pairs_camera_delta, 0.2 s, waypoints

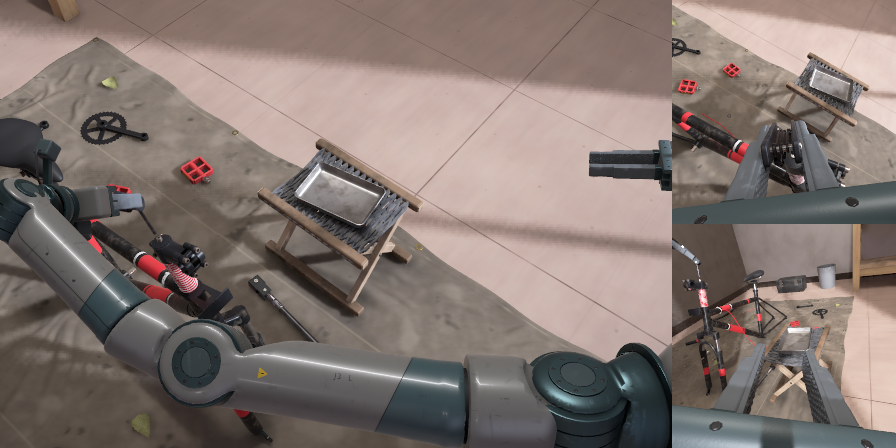R 527 -122 1335, -94 -4 34, 31 -53 79, 45. L -361 -37 1128, 26 -8 96, 96 -11 -26, 28. Camera 1596, 1 -58 -81

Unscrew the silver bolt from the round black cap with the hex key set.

R: position x=+0 y=+0 z=+0 | L: position x=+1 y=+3 z=+4 rotation rx=+0.9 ry=+1.6 rz=+1.3 grip=-28
